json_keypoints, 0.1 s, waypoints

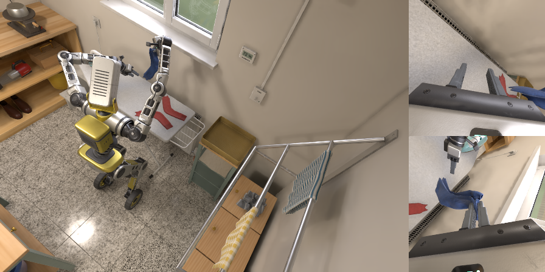R 562 34 1286, 31 64 -70, 31 63 71, 7. L 531 203 994, 59 -34 -73, 16 -84 52, 46. Base. Camera -514 -780 2195, 58 16 -80, 48 -86 18
{"right": {"points": [524.2, -42.6, 1370.0, 557.3, 25.5, 1275.9, 565.8, 42.6, 1295.2]}, "left": {"points": [460.7, 244.3, 1081.8, 536.4, 175.6, 1010.8, 526.1, 231.1, 976.7]}, "base": [0.0, 0.0, 0.000]}

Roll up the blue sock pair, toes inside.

{"right": {"points": [522.7, -41.5, 1370.1, 556.6, 26.2, 1275.9, 565.4, 43.3, 1295.4]}, "left": {"points": [457.8, 243.2, 1073.8, 529.8, 167.0, 1006.8, 536.3, 226.3, 978.7]}, "base": [-0.3, 0.0, 0.000]}
